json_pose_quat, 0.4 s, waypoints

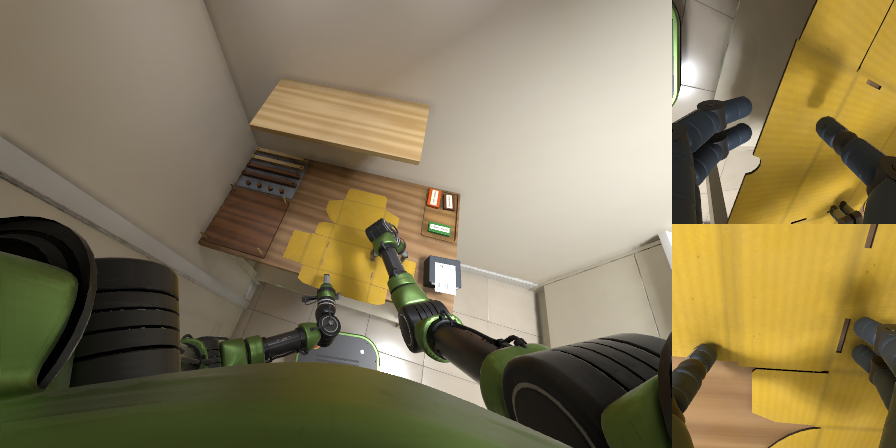R 491 -154 18, 0 1 -100, -3 100 1, 106, tips 0 -62 145, 12 60 146, -12 61 146. L 328 77 21, 46 8 -89, 87 14 46, 49, tips 0 34 146, 12 -33 146, -12 -33 146. Base. Head 8 61. Camera 92 10 982, 48 7 -87, 14 -99 0
{"right": {"position": [0.491, -0.154, 0.018], "rotation": [0.001, -0.013, 1.000, 0.004], "gripper": 0.106, "thumb": [0.000, -0.062, 0.145], "index": [0.012, 0.060, 0.146], "middle": [-0.012, 0.061, 0.146]}, "left": {"position": [0.328, 0.077, 0.021], "rotation": [0.155, 0.628, 0.740, 0.182], "gripper": 0.049, "thumb": [0.000, 0.034, 0.146], "index": [0.012, -0.033, 0.146], "middle": [-0.012, -0.033, 0.146]}, "base": [0.000, 0.000, 0.000], "head": [0.137, 1.065]}

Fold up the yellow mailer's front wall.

{"right": {"position": [0.489, -0.154, 0.007], "thumb": [0.000, -0.060, 0.146], "index": [0.012, 0.064, 0.146], "middle": [-0.012, 0.060, 0.146]}, "left": {"position": [0.364, 0.072, 0.031], "rotation": [0.107, 0.638, 0.752, 0.126], "gripper": 0.050}}
